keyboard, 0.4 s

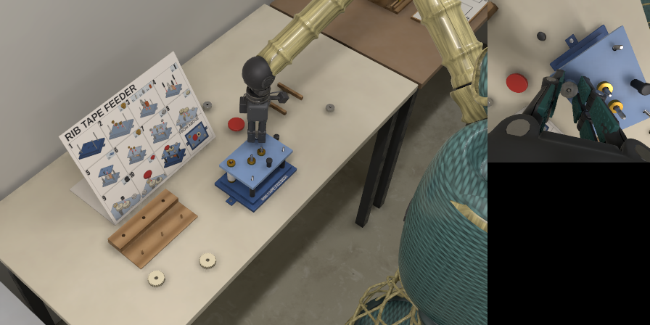R 42 1368 1206, 0 100 0, -3 0 -100, 24. Base. Camera 1486, 0 78 63, 100 0 0

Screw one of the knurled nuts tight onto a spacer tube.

> e46 x11
